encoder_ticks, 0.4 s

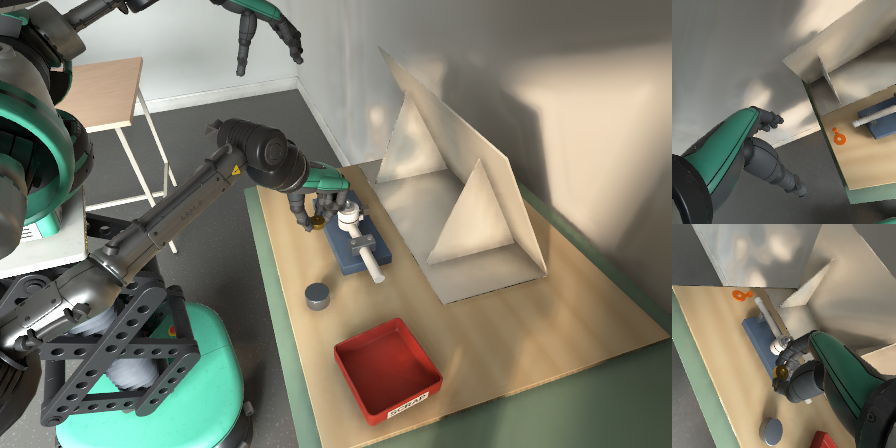R joints -35 81 51 124 85 -62 6, 443 -333 109, -1 0 -100, 92 39 -1, 18, tips 15 30 124, 24 62 125, 6 64 125, -10 43 56, -22 42 51. L joints 115 18 -78 98 71 -97 77, 495 -41 261, 0 0 -100, -100 0 0, 96, tips 15 12 123, 21 -106 124, 4 -106 125, -13 -107 122, -28 -104 102. Torso joints 218. Camera 268 -786 533, 31 67 -67, 89 -46 -5
1649,2973,2625,3463,3019,1339,2113,18,15,30,124,24,62,125,6,64,125,-10,43,56,-22,42,51,3358,2256,1156,3165,2857,942,2920,96,15,12,123,21,-106,124,4,-106,125,-13,-107,122,-28,-104,102,218

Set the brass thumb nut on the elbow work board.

1601,2895,2580,3604,2678,1256,2573,3,16,45,120,22,54,123,5,55,122,-11,42,56,-22,42,51,3357,2256,1155,3164,2856,942,2920,96,15,12,123,21,-106,124,4,-106,125,-13,-107,122,-28,-104,102,218
